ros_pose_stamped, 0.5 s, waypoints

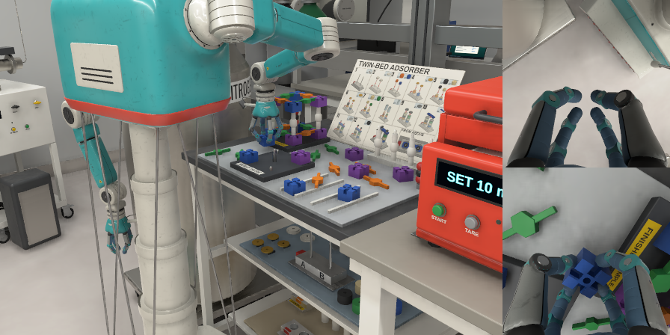R 425 -52 915, 0 1 -100, 81 -59 0, 34, tips 0 -23 122, 24 0 122, 0 24 122, -23 0 122. L 82 341 532, 0 0 -100, 0 -100 0, 20, tips 0 17 123, 17 0 123, 0 -17 123, -17 0 123. Base. Camera -755 -1005 1361, 71 62 -34, 64 -76 -4
right_pose: {position: {x: 0.4253, y: -0.0519, z: 0.9153}, orientation: {x: -0.891, y: -0.454, z: -0.001, w: 0.003}}
right_gripper: {position: 0.0341}
right_thumb: {thumb_x: 0.0000, thumb_y: -0.0232, thumb_z: 0.1216}
right_index: {index_x: 0.0240, index_y: 0.0000, index_z: 0.1217}
right_middle: {middle_x: 0.0000, middle_y: 0.0243, middle_z: 0.1217}
right_ring: {ring_x: -0.0234, ring_y: 0.0000, ring_z: 0.1217}
left_pose: {position: {x: 0.0819, y: 0.3413, z: 0.5323}, orientation: {x: -1.000, y: 0.000, z: 0.001, w: 0.000}}
left_gripper: {position: 0.0199}
left_thumb: {thumb_x: 0.0000, thumb_y: 0.0168, thumb_z: 0.1231}
left_index: {index_x: 0.0168, index_y: 0.0000, index_z: 0.1232}
left_middle: {middle_x: 0.0000, middle_y: -0.0165, middle_z: 0.1232}
left_ring: {ring_x: -0.0168, ring_y: 0.0000, ring_z: 0.1232}
base: {forward: 0.0000, left: 0.0000, turn_left: 0.000}

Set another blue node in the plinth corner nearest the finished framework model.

right_pose: {position: {x: 0.3961, y: -0.1132, z: 0.9353}, orientation: {x: -0.855, y: -0.519, z: -0.001, w: 0.001}}
right_gripper: {position: 0.0192}
right_thumb: {thumb_x: 0.0000, thumb_y: -0.0005, thumb_z: 0.1089}
right_index: {index_x: -0.0094, index_y: 0.0000, index_z: 0.1013}
right_middle: {middle_x: 0.0000, middle_y: -0.0085, middle_z: 0.1018}
right_ring: {ring_x: 0.0093, ring_y: 0.0000, ring_z: 0.1009}
left_pose: {position: {x: 0.0817, y: 0.3412, z: 0.5324}, orientation: {x: -1.000, y: 0.000, z: 0.001, w: 0.000}}
left_thumb: {thumb_x: 0.0000, thumb_y: 0.0169, thumb_z: 0.1231}
left_index: {index_x: 0.0171, index_y: 0.0000, index_z: 0.1233}
left_middle: {middle_x: 0.0000, middle_y: -0.0164, middle_z: 0.1235}
left_ring: {ring_x: -0.0171, ring_y: 0.0000, ring_z: 0.1233}
base: {forward: -0.0001, left: 0.0000, turn_left: 0.000}
